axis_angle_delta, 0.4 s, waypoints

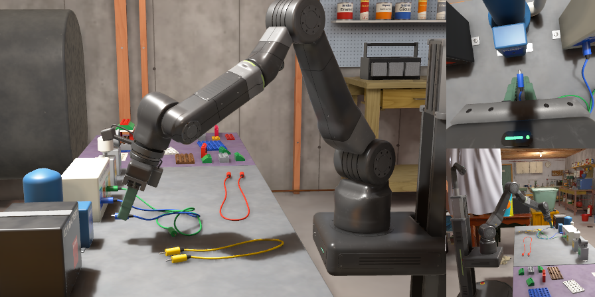R 633 293 825, 37 1 -93, 3 -100 0, 13. Base. Camera 421 1417 1189, 0 -98 -20, -100 0 -1

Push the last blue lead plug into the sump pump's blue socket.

position: 2.5 1.0 -1.0; rotation: 0.03 -0.03 1.00 2.8; gripper: 0.0
base: 0.0 0.0 0.0
